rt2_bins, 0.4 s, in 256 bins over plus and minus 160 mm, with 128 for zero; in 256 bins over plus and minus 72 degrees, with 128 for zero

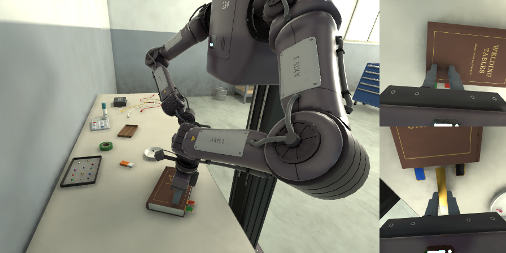R 194 -93 30, 0 0 -100, 89 -46 0, 17. L 274 121 48, 16 -8 -98, -46 -89 0, 25. Base. Camera 389 594 541, -26 -86 -43, -96 27 5

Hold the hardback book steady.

0 129 130 129 128 128 128 255 128 128 128 128 128 128 197 128 128 128
